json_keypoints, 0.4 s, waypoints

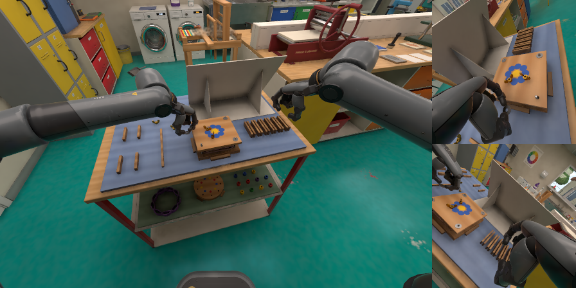R 576 -235 190, 1 0 -100, 92 39 0, 17, tips 17 23 108, 26 70 109, 6 43 75, -13 40 67. L 587 107 100, -17 5 -98, -83 53 17, 5, tips 16 -29 108, 25 -57 110, 6 -45 64, -14 -42 57. Base. Head 0 47. Camera 130 -1 521, 68 -1 -73, -1 -100 0
{"right": {"points": [575.7, -234.7, 309.7, 559.2, -242.3, 189.6, 593.7, -227.7, 189.8], "thumb": [17.1, 22.8, 107.7], "index": [26.1, 70.0, 109.2], "middle": [5.6, 43.4, 74.5], "ring": [-13.1, 40.3, 66.7]}, "left": {"points": [607.4, 101.2, 218.0, 576.2, 113.9, 102.2, 597.1, 100.6, 97.8], "thumb": [16.4, -29.4, 107.9], "index": [24.9, -57.4, 109.5], "middle": [5.6, -44.8, 63.8], "ring": [-13.5, -42.5, 56.7]}, "base": [0.0, 0.0, 0.000], "head": [-0.009, 0.819]}

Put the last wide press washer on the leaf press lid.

{"right": {"points": [575.8, -235.1, 309.3, 559.1, -242.4, 189.2, 593.7, -227.6, 189.4], "thumb": [17.1, 22.4, 107.6], "index": [26.2, 70.3, 109.0], "middle": [5.6, 43.6, 73.8], "ring": [-13.2, 40.2, 66.0]}, "left": {"points": [591.5, 78.0, 220.1, 555.3, 83.9, 105.4, 574.2, 78.8, 100.9], "thumb": [17.9, -38.7, 103.5], "index": [23.9, -47.8, 104.0], "middle": [5.6, -44.3, 63.8], "ring": [-13.3, -41.7, 57.1]}, "base": [0.0, 0.0, -0.001], "head": [-0.006, 0.819]}
